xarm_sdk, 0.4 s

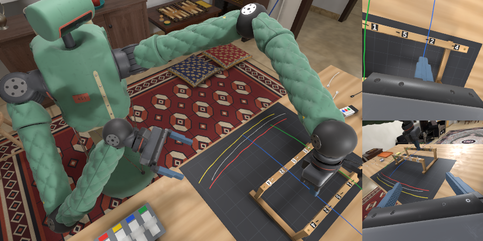R 679 198 1035, 62 72 -31, 75 -66 0, 110. L 924 501 980, 27 4 -96, 16 -99 0, 0. Camera 960 50 1586, -58 29 -76, 46 89 -1
right.set_servo_cartesian([678.6, 198.2, 1035.4, -179.5, -72.0, 48.5])
right.set_gripper_position(850)
left.set_servo_cartesian([924.3, 501.4, 979.9, 179.9, -15.6, 9.1])
left.set_gripper_position(0)

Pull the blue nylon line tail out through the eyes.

right.set_servo_cartesian([679.1, 198.2, 1035.0, -179.5, -72.0, 48.5])
left.set_servo_cartesian([958.4, 506.3, 979.2, 180.1, -14.0, 9.0])
